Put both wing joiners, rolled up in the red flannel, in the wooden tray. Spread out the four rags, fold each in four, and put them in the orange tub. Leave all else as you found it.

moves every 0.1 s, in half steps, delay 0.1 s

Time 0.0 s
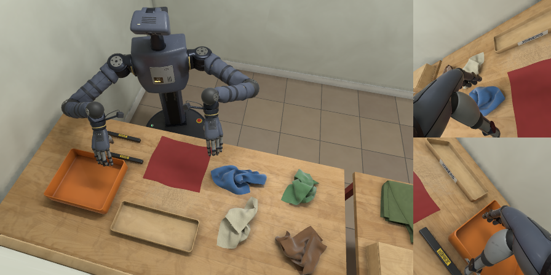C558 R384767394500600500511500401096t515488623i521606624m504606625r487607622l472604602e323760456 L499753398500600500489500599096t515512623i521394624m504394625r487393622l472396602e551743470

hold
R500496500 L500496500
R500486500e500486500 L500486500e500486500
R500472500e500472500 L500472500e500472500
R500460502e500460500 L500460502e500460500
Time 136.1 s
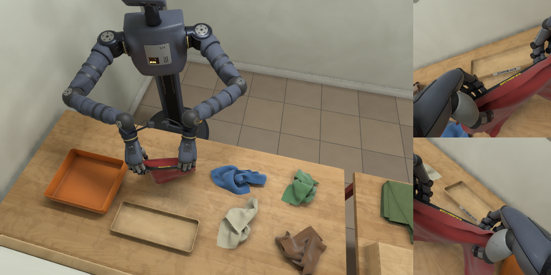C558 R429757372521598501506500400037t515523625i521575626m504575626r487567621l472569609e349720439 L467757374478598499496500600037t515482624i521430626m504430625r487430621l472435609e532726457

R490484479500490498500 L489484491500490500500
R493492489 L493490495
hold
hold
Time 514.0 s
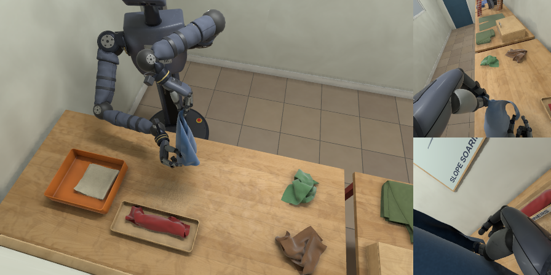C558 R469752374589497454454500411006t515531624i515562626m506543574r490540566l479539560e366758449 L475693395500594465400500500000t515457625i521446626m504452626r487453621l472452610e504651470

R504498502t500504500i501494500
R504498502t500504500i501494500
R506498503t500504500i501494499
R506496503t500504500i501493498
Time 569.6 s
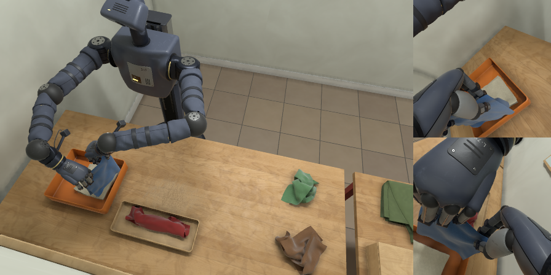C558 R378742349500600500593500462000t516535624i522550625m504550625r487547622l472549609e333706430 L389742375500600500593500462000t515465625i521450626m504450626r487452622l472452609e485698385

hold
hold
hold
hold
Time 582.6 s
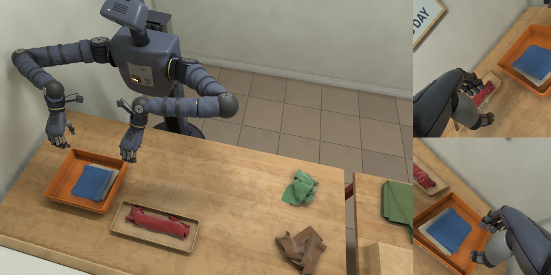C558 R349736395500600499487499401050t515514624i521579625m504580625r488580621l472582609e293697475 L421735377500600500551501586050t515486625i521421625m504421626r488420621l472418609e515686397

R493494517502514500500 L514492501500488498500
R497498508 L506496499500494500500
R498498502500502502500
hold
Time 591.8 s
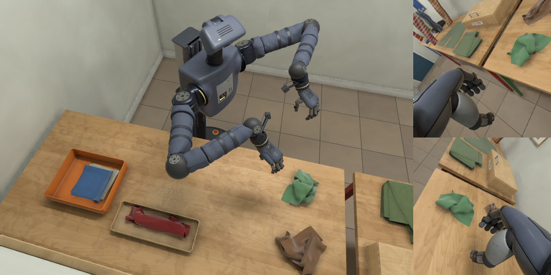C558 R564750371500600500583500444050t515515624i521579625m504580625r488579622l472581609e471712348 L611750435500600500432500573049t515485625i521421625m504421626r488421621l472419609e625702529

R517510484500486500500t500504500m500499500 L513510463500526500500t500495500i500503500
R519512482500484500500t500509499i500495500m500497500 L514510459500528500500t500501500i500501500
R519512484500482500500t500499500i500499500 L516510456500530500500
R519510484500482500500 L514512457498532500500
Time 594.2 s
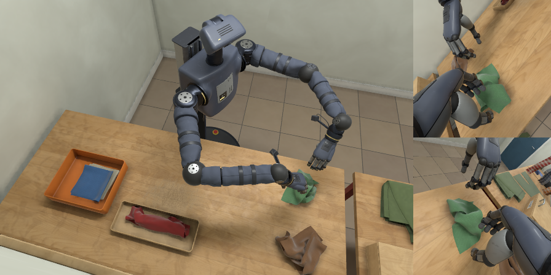C558 R589772352500600500599500516043t515518624i521575626m504576625r488576622l472579609e486728348 L620772383499600500559500581043t515482625i521424626m504424625r488423621l472421609e619727477

R515524493500488500500 L496520472500524500500
R512518495500490500500 L496516478500518500500
R510512497500492500500 L497512484500514498500
R504508500 L499506492
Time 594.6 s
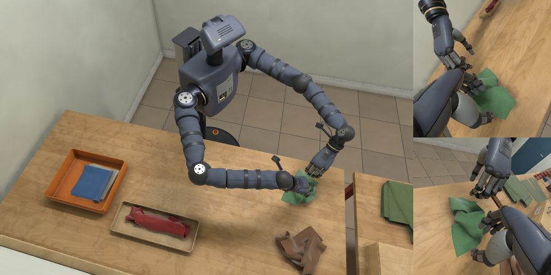C558 R592777351500600500597500525043t515518624i521575626m504576625r488576622l472579609e491730349 L619777377499600500573500569043t515482625i521424626m504424625r488423621l472421609e610729463

L500502498500502500500
hold
hold
R500508500500500498500 L500506500498500502500
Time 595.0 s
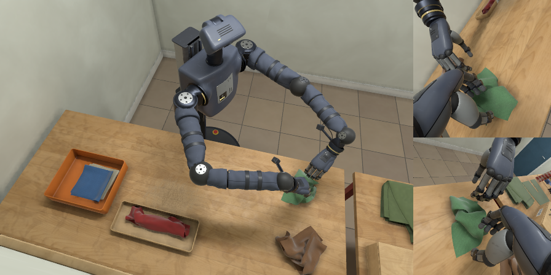C558 R593778351500600500596500527043t515518624i521575626m504576625r488576622l472579609e491730350 L619778376500600500575500566043t515482625i521424626m504424625r488423621l472421609e607729460

R502516500 L500514500496500504500
R502524500500500498500 L502522500495500507500
R502530500502500496500 L502526500493500507500
R500534500 L500534500493500507500
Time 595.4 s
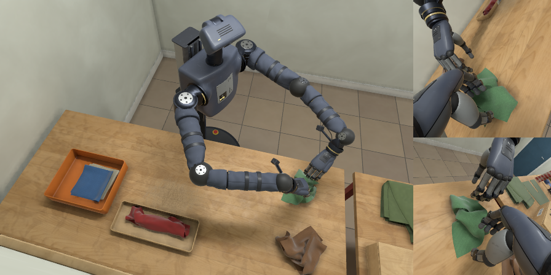C558 R593781351501600500596499527043t515518624i521575626m504576625r488576622l472579609e491732350 L619781375497600498575504566043t515482625i521424626m504424625r488423621l472421609e607732460

R500534500500500498500 L500534500495500507500
R502534502 L500536500494500505500
R502536500500500498500 L500536500496500504500
R500536500 L502536500496500504500
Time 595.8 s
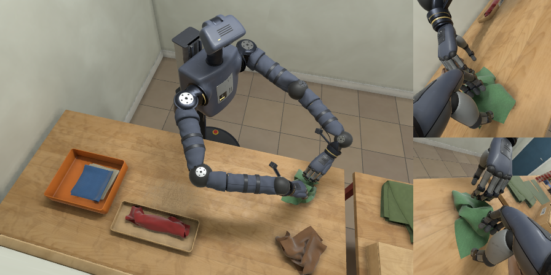C558 R593788351503600501596497527043t515518624i521575626m504576625r488576622l472579609e491736350 L619788375492599493575510566043t515482625i521424626m504424625r488423621l472421609e607737461

R500536500 L500534498
R500532500 L500532500
R500526502 L500528502
R500520502 L500520502
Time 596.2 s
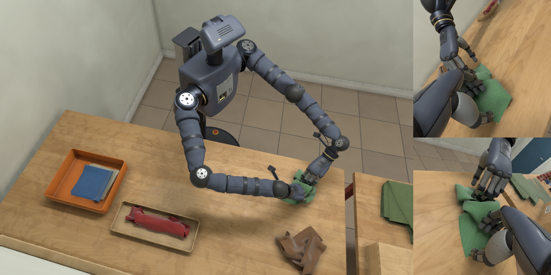C558 R593796350504600501596496527043t515518624i521575626m504576625r488576622l472579609e491740351 L619795375490599491574513566043t515482625i521424626m504424625r488423621l472421609e604740458

R500516500 L500514500
R500508500 L500508500
hold
L500500500
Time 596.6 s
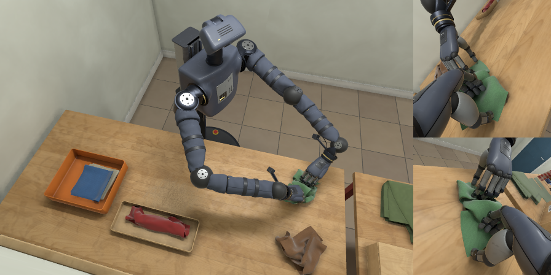C558 R594799351504600501596496527043t515518624i521575626m504576625r488576622l472579609e491742351 L619799375490599491574513565043t515482625i521424626m504424625r488423621l472421609e602742457

hold
hold
hold
R500502500 L500502500
hold
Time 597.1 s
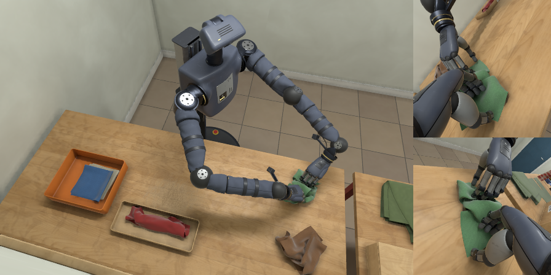C558 R593799351504600501596496527043t515518624i521575626m504576625r488576622l472579609e491742351 L619799375491599491574513566043t515482625i521424626m504424625r488423621l472421609e602742457

R500504500 L498502500
R500504500 L498502500
L500504500
R500502502
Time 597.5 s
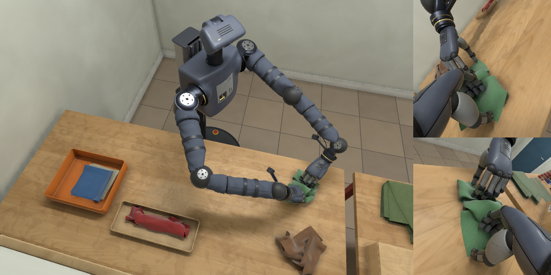C558 R593800351504600501596496527043t515518624i521575626m504576625r488576622l472579609e491742351 L619799375491599491574513566043t515482625i521424626m504424625r488423621l472421609e601742457

R500504500 L500502500
R500504500
L500504500
hold
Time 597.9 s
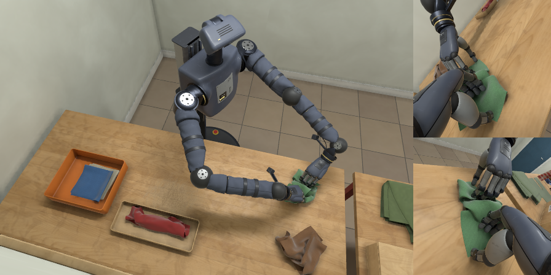C558 R594800351504600501596496527043t515518624i521575626m504576625r488576622l472579609e492743351 L619800375491599491574513566043t515482624i521424626m504424625r488423621l472421609e600742456

hold
R500504500t500505500i500495500m500495500r500495500l500494500 Lt500495500i500505500m500505500r500505500l500505500
hold
R500506500i500494500m500495500r500495500l500494500 Li500505500m500505500r500505500l500505500
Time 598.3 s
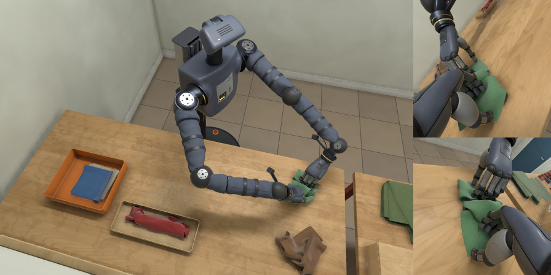C558 R593800351504600501596496527038t515519624i521573626m504573625r488574622l472575609e492743351 L619800375491599491574513566038t515480624i521427626m504427626r488426621l472424609e600741455

Rt500504500i500494500m500495500r500495500l500495500 L500506500t500496500i500506500m500505500r500505500l500505500
Ri500494500m500495500r500495500l500495500 Lt500496500m500505500r500505500l500505500
R502508500t500504500i500494500m500495500r500495500l500495500 Lt500496500i500506500m500505500r500505500l500505500
Rt501504500i500494500m500495500r500495500l500495500 L500506498t501495500i500506500m500506500r500505500l500505500
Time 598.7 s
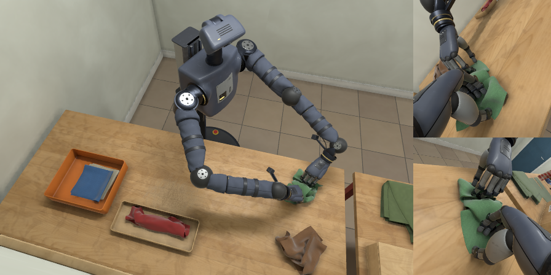C558 R593801351504600500596496527028t514523624i521565626m504567625r488567622l472569609e492743351 L619800375491599491574513566027t514476624i521433626m504433626r488432621l472430609e600742455

Rt501505500i500494500m500495500r500495500l500495500 Lt501495500i500506500m500506500r500505500l500505500
Rt501505500i500494500m500495500r500495500l500495500 L500508498t500495500i500506500m500506500r500505500l500505500
Rt500505500i500494500m500495500r500495500l500495500 Lt500495500i500506500m500506500r500505500l500505500
R500508500t500505500i500494500m500495500r500495500l500495500 Lt500495500i500506500m500506500r500505500l500505500
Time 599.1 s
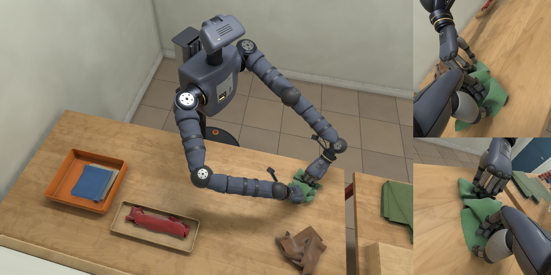C558 R594801351504600500596496527018t515526624i521558626m504561625r488561622l472562609e492743351 L619800375491599491574513566015t515470624i521441626m504440626r488438622l472437609e599741454

Rt500506500i500494500m500495500r500495500l501495500 L500506500t500495500i500506500m500506500r500505500l501505500
Rt501506500i500493499m500495500r500495500l501495500 Lt500495500i500507500m500506500r500505500l501505500
Rt501506500i500493498m500495500r500495500l500495500 Lt500495500i500507499m500506500r500505500l500505500
Rt500506500m500495500r500495500l500495500 L500506498t500495500i500507499m500506500r500505500l500505500
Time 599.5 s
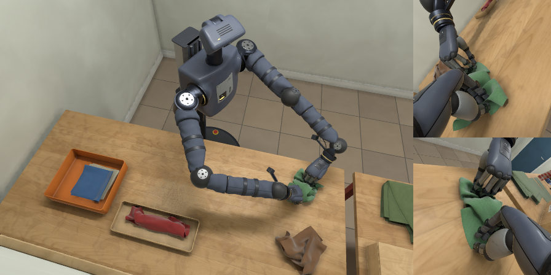C558 R593801351504600500596496527005t515532625i521550626m504554625r488555622l473556609e492743351 L619800375491599491574513566002t515465625i521448626m504448626r488444622l473443609e599741454

Rt500506500m500495500r500495500l500495500 Lt500494500r500505500l500505500
Rt500506500m500494500r500495500l500495500 L500508500t500495499i499504499m500502499r500507500l500506500
Rt500507500r500496500 Lt501488496i499507497m501504497
R502510498t501507500 Lt502483494i498511496m501506497
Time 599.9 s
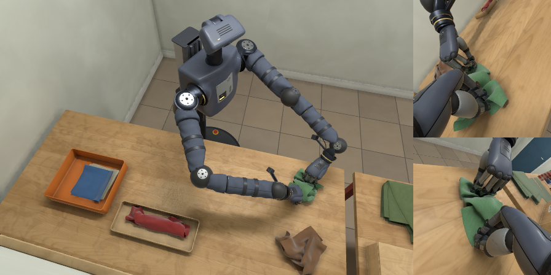C558 R593800351504600500596496527000t514537625i521548625m504548626r488549622l472550609e492743351 L618800375491599491574513566000t515464626i521449626m504450626r487451622l472450609e598741454

Rt501508500 Lt502481494i499511496
Rt501509499i500501501
R500510500t501509497i499498500m501498499 Lm500506497
Rt501516494i499492497m501496497 L502508500
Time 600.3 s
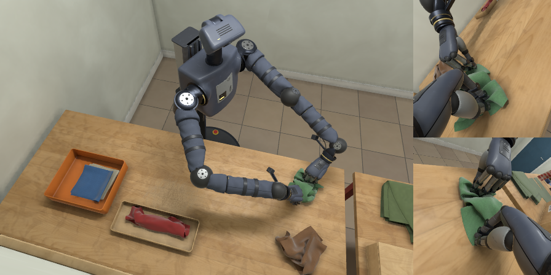C558 R593800351504600500596496527000t515541626i522551626m504547626r488547622l472549609e492743351 L618800375491599491574513566000t515465626i522450625m504450627r487453622l472451609e598741454

Rt502519493i499488496m501495497 Li498511496m500507497
Ri499490496
hold
hold
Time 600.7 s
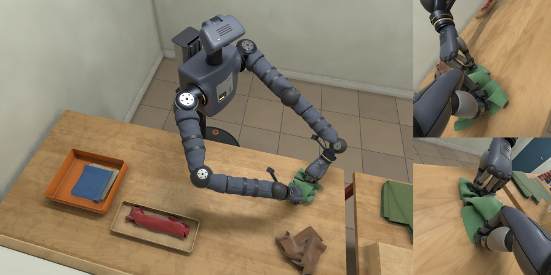C558 R593801351504600500596496527000t514543625i522550626m504547626r488547622l472549609e492743351 L618800375491599491574513566000t515465626i523450625m503451627r487453622l472451609e598741454

Lt501480493
hold
R504508500
R506508501 L500510500
R508510501
R508508501 L500508500
R506508499
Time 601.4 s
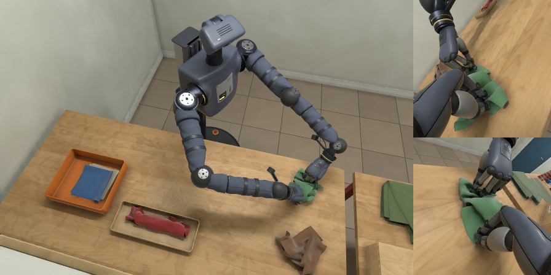C558 R594801351504600501596496527000t514543625i521550626m504547626r488547622l472549609e493743352 L618800375491599491574513566000t515465626i523450625m503451627r487453622l472451609e598741453

R506510499
R506510501 L500510500
R506510501 L500510498
R508510501
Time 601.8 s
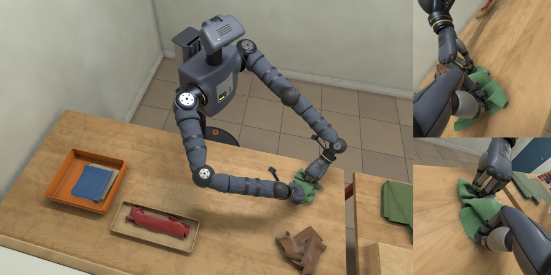C558 R596801351504600501596496527000t514543625i521550626m504547626r488547622l472549609e494743352 L618800375491599491574513566000t515465626i523450625m503451627r487453622l472451609e598741454

R508510501 L498508498
R508510501
R506510499
R506510499
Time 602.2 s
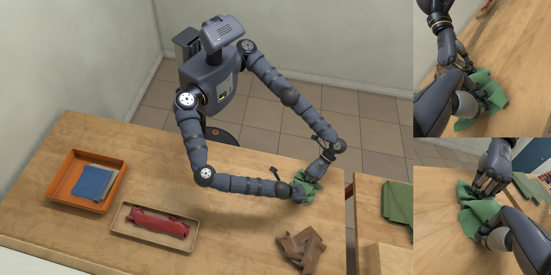C558 R597801352504600501596496527000t514543625i521551626m504547626r488547622l472549609e495743352 L618800375491599491574513566000t515465626i523450625m503451627r487453622l472451609e598741453

R506510501
R506510501 L500510498
R506510501
L500508498
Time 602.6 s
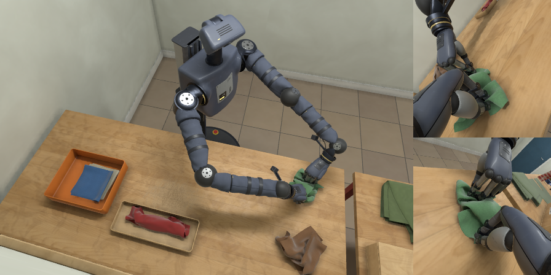C558 R598801352504600501596496527000t514543625i521551626m504547626r488547622l472549609e496743353 L618800374491599491574513566000t515465626i523450625m503451627r487453622l472451609e598741453

hold
hold
hold
R502512498
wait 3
R498512498t501509497i499496498m500502499r499506501l499506501
R496512498t500489500i501515502m499515501r499515501l497519502
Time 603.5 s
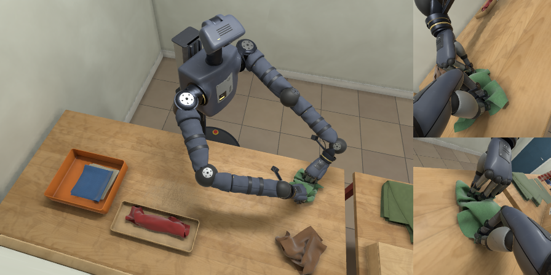C558 R599801352504600501596496527000t515544625i521551626m504547626r488547622l472549609e497743353 L618800374491599491574513566000t515465626i523450625m503451627r487453622l472451609e597741453

R494512497t501475501i501526501m500525501r498533502l499526501
R492510497t501469500i501526500m500531502r500524500l501525499
R492512497t501469498i499524497m500522498r502512498
R492512495t501472497i498514497m500516497r502507498l502508499
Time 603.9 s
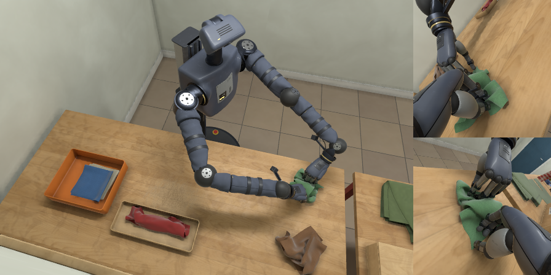C558 R598800352504600501596496527026t515530625i522572627m504570627r486575624l470574611e495743353 L618800374491599491574513566000t515465626i523450626m503451627r487453622l472451609e597741453

R492512495t500477497i498507498m500510497r501505499
R492510497t500485499i500501501m500504500r500503500
R492510497t500504502i500496501m500497501r500498500l500497500
R492510495t500515502i500493501m500495501
